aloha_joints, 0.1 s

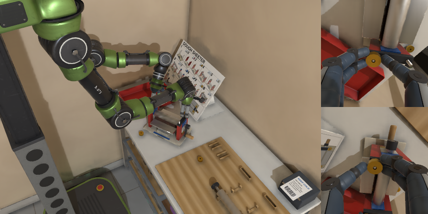R joints -3 14 75 26 -58 137, 607 -155 151, 0 0 -100, -79 -62 0, 22, tips 0 -21 145, 12 18 146, -12 19 146. L joints -20 28 55 30 -109 51, 531 3 152, 0 0 -100, -88 -47 0, 20, tips 0 19 146, 12 -17 146, -12 -19 147. Torso joints 831. Base. Camera -94 -996 1223, 39 61 -69, 84 -55 0
[-0.346, 0.486, 0.953, 0.528, -1.902, 0.891, 0.16, 0.000, 0.019, 0.146, 0.012, -0.017, 0.146, -0.012, -0.019, 0.147, -0.050, 0.243, 1.316, 0.454, -1.006, 2.387, 0.17, 0.000, -0.021, 0.145, 0.012, 0.018, 0.146, -0.012, 0.019, 0.146, 0.831, 0.000, 0.000, 0.000]

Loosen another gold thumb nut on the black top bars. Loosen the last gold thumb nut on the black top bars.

[-0.312, 0.364, 1.144, 0.683, -1.651, 1.376, 0.02, 0.000, 0.005, 0.140, 0.012, -0.008, 0.142, -0.012, -0.009, 0.143, -0.001, 0.337, 1.183, 0.676, -1.314, 1.799, 0.04, 0.000, -0.009, 0.140, 0.012, 0.009, 0.143, -0.012, 0.011, 0.143, 0.830, 0.000, 0.000, 0.000]
